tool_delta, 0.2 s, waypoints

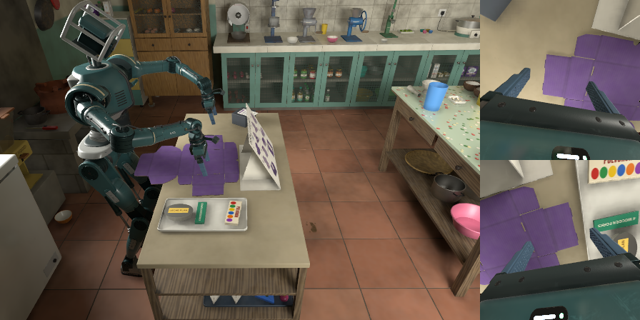R -167 841 1220, 20 98 -1, -1 -1 -100, 110. L -162 836 1702, 20 98 0, -1 0 -100, 110. Base. Camera 980, -1 55 83, 100 1 0

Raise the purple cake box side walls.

R498500511500501500500 L495500511500502499500
